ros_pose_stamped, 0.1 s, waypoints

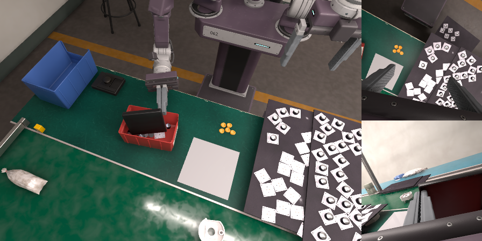R 601 -164 146, 92 39 -5, 38 -91 -14, 2. L 456 190 362, 0 0 -100, -26 97 0, 110. Camera 951 31 766, -47 -17 -87, -36 93 1
right_pose: {position: {x: 0.6014, y: -0.1638, z: 0.1458}, orientation: {x: -0.717, y: -0.097, z: -0.665, w: 0.184}}
right_gripper: {position: 0.0017}
left_pose: {position: {x: 0.4557, y: 0.1903, z: 0.3618}, orientation: {x: -0.129, y: 0.992, z: -0.002, w: 0.000}}
left_gripper: {position: 0.1100}

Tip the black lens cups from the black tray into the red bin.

right_pose: {position: {x: 0.6016, y: -0.1641, z: 0.1458}, orientation: {x: -0.721, y: -0.096, z: -0.661, w: 0.185}}
right_gripper: {position: 0.0000}
left_pose: {position: {x: 0.4560, y: 0.1906, z: 0.3616}, orientation: {x: -0.129, y: 0.992, z: -0.002, w: 0.000}}
